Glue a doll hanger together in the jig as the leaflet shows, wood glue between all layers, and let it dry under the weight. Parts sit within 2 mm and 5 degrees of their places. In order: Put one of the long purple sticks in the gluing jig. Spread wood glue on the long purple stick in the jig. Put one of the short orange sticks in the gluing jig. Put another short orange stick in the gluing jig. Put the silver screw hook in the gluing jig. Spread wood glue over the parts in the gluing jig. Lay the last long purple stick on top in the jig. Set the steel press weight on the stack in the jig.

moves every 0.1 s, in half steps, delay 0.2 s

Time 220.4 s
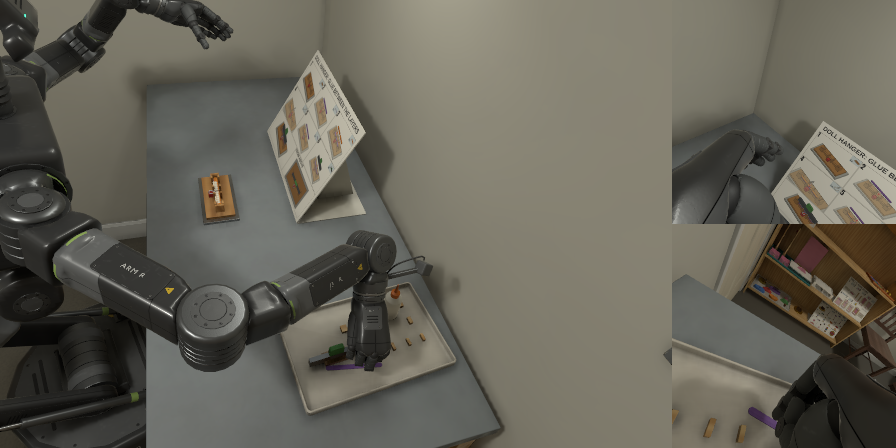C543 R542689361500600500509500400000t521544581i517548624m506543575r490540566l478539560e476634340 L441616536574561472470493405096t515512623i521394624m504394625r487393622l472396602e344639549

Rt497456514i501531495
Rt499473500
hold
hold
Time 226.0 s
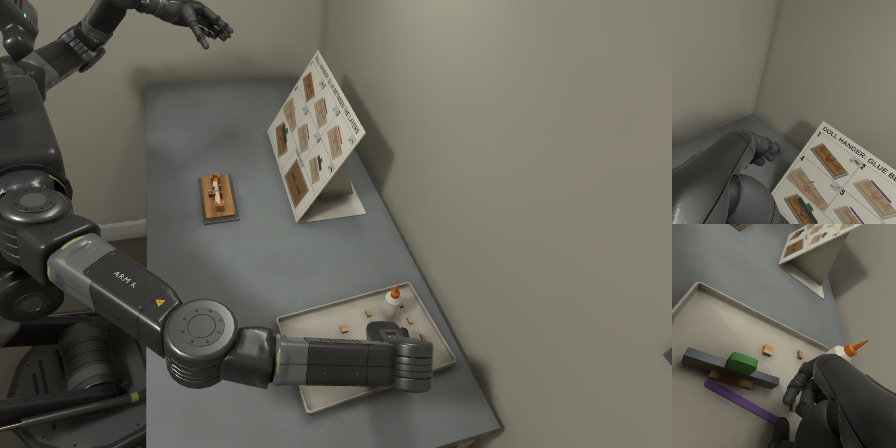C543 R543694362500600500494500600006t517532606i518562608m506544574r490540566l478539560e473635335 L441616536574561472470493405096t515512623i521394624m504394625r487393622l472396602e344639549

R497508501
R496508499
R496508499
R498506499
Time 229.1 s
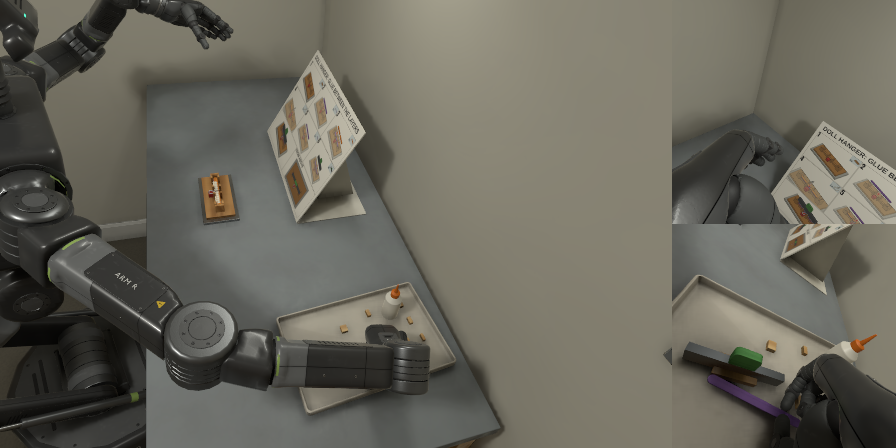C543 R543696362500600500495500600000t518535606i519555608m507544569r490540561l479539555e473636334 L441616536574561472470493405096t515512623i521394624m504394625r487393622l472396602e344639549

Rm500500497r500501498l500501498
hold
hold
R495484503501500496500m500501498r500501499l500501499
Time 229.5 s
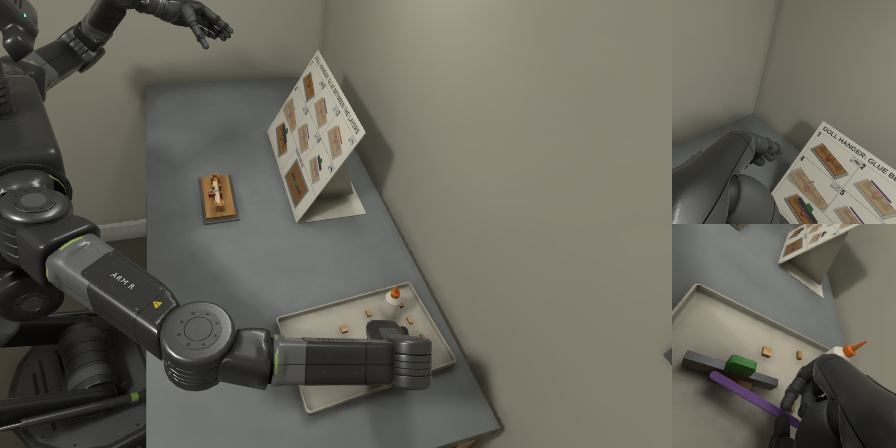C543 R543693362500600500495500600000t518535606i519555608m507544566r490540558l479540553e472635333 L441616536574561472470493405096t515512623i521394624m504394625r487393622l472396602e344639549

R491462508501498492500
R478442522499492485500
R459432541498482474500r499501499l500501499
R444436556497476470500
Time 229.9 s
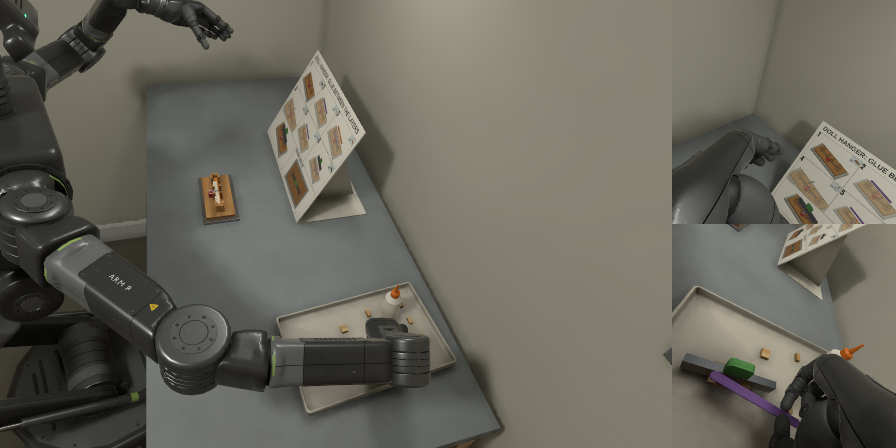C543 R543690363502600500495500600000t518535606i519555608m507545563r490541557l478541551e471634331 L441616536574561472470493405096t515512623i521394624m504394625r487393622l472396602e344639549

R438446562498474468500
R438458568497472470500
R435464571499470470500
R432470573498470472500
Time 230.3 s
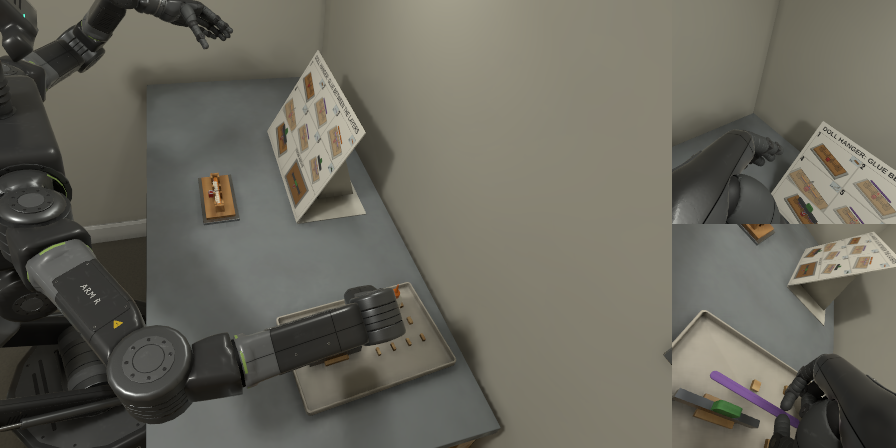C543 R534678372521598499481505598000t518535606i519555608m507545563r490542556l478542551e462629319 L441616536574561472470493405096t515512623i521394624m504394625r487393622l472396602e344639549

R430474574498470472500
R427478577500468475500
R425480581501466477500
R425482583500464479500
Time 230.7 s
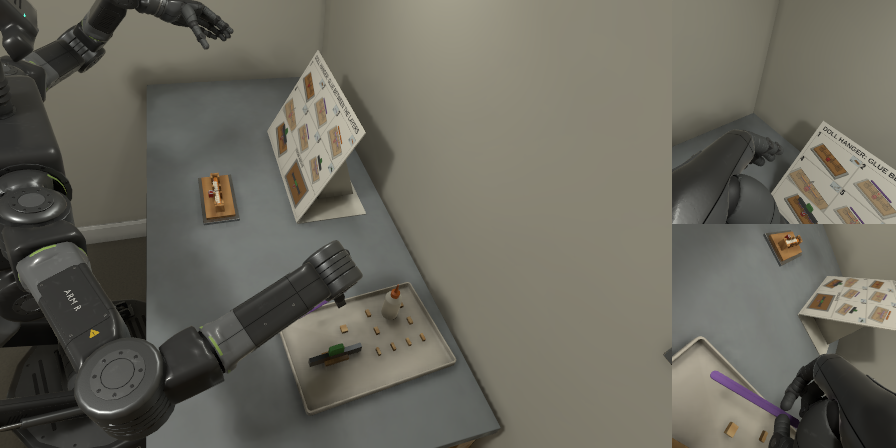C543 R522672387541591503464513592000t518535606i519555608m507545563r490542556l478542551e457628314 L441616536574561472470493405096t515512623i521394624m504394625r487393622l472396602e344639549

R422484586500464481500
R422488586501462485500e524500523
R421490588499462489500e533500534
R421492588498462493500e541500543
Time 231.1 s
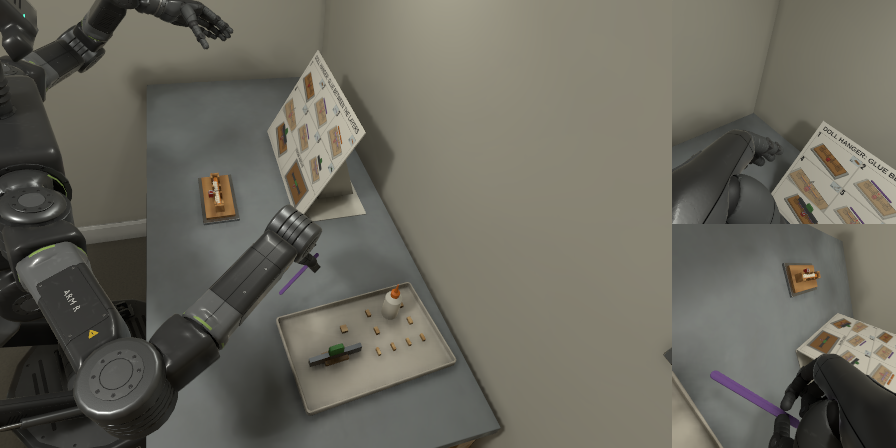C543 R508669404552584514445520581000t518535606i519555608m507545563r490542556l478542551e458628315 L441616536574561472470493405096t515512623i521394624m504394625r487393622l472396602e344639549

R421496588499462496500t500507497i502493495r500501500e545504550
R423498589498462499500
R425498589497462503500
R425500589494462506500
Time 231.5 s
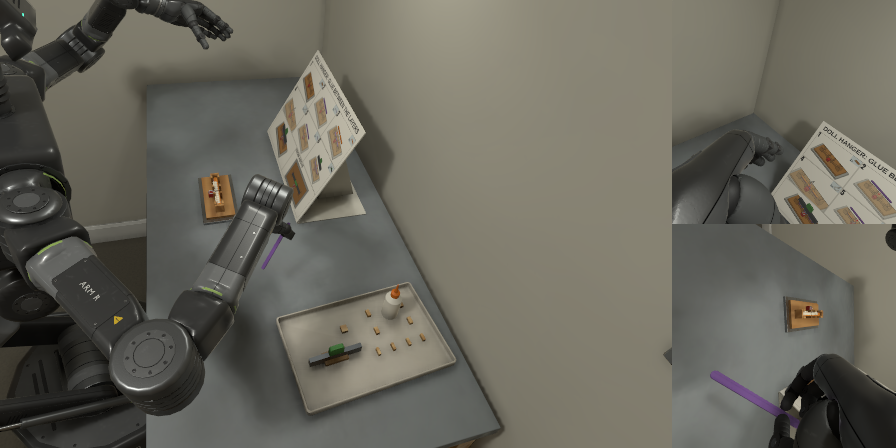C543 R493668422551581527427525564000t518535606i519555608m507545563r490542556l478542551e465628323 L441617536574561472470493405096t515512623i521394624m504394625r487393622l472396602e344639549

R425502589491462508500
R427504588488464511500e549502615
R428506586486464512500t500508495i500495498e543498621
R431510585483464513500e534500629
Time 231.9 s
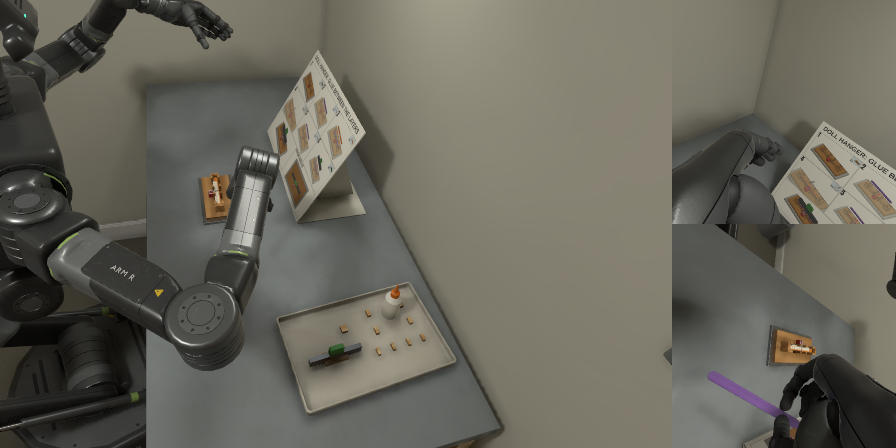C543 R478668440540584536413524542000t518534607i520554606m507545563r490543556l478542550e476630340 L441616536574561472470493405096t515512623i521394624m504394625r487393622l472396602e344639549

R434514582481466513500e523504629
R437516578479468514500e512504632
R438518575477470513500
R441522573475470513500
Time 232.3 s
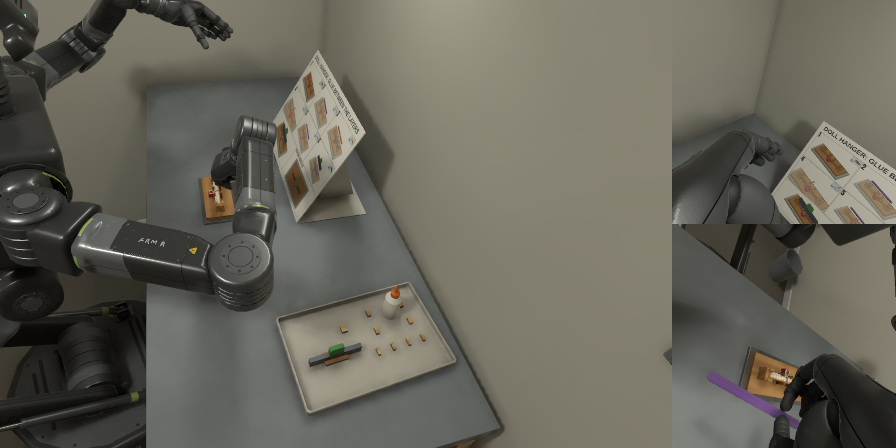C543 R464671458524591533403519517000t517534607i520553606m507545563r490543556l478542550e484630365 L441616536574561472470493405096t515512623i521394624m504394625r487393622l472396602e344639549

R444528570475472513500
R449536567473474512500
R452544564471476512500t501509494i500496499e456518629
R461552550474480510500e454520609
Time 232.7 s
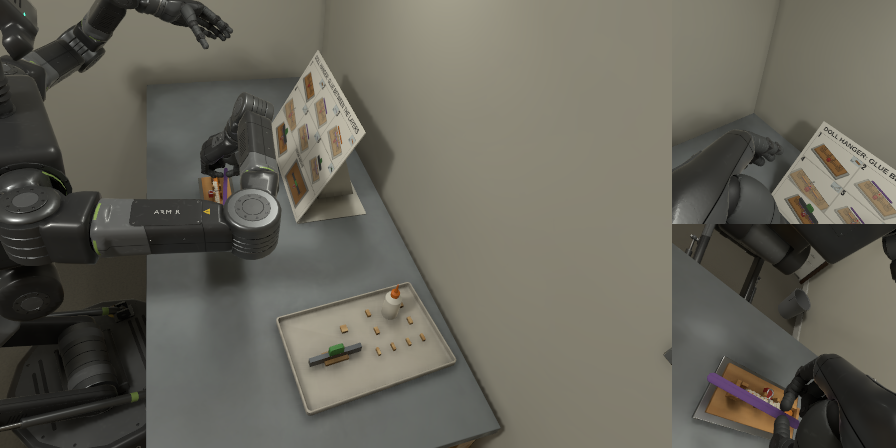C543 R452676472509597520401511494000t517534607i520554606m507545563r490543556l478542550e482632392 L441616536574561472470493405096t515512623i521394624m504394625r487393622l472396602e344639549

R473552531481486506500e461522574
R487538513491492503500
R495516503t501508496i501493496
R499502497500500500500
